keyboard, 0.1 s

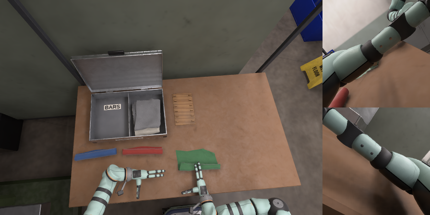R 184 1070 -11, -22 87 45, 5 -45 89, 81, tips 103 3 28, 22 121 81, 4 131 83. L -49 1016 -10, 51 85 -14, -85 47 -23, 81, tips 103 -4 28, 23 -121 81, 4 -129 85. Base. Camera 1891, 0 94 35, 100 0 0

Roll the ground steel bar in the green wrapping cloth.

R> f1 w6
